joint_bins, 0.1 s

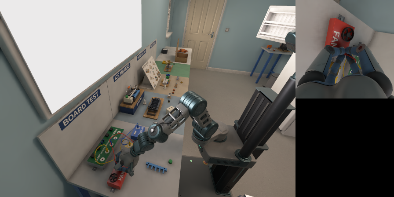R joints -35 1 28 103 15 17 60, 674 321 70, 56 8 -83, 70 -58 41, 9, tips 0 -10 157, 14 0 157, 0 18 159, -12 0 157. Torso joints 541. Base. Camera 482 713 824, 8 -82 -57, -99 -11 2

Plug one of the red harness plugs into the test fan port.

128 128 125 129 128 130 128 0 128 128 128 126 128 128 128 127 128 130 128 128 128 128 128 128
